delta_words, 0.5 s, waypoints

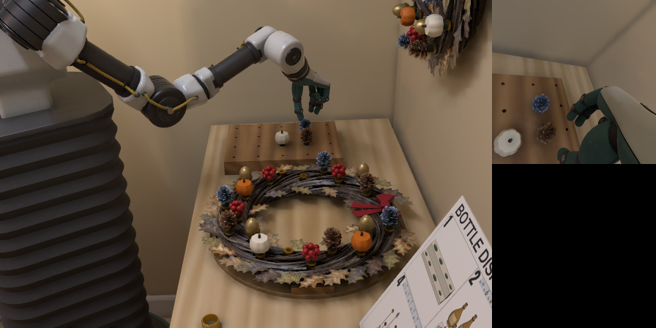R 124 617 1415, 0 100 0, 67 0 74, 39, tips 15 20 124, 24 74 125, 6 74 126, -10 40 66, -21 39 59. Base. Camera 721, -3 47 88, 100 6 0

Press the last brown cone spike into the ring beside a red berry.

R left 2 away 3 tipaway 0 close 1t500499500i500501500m500500500r500500500l500500500 B505512500
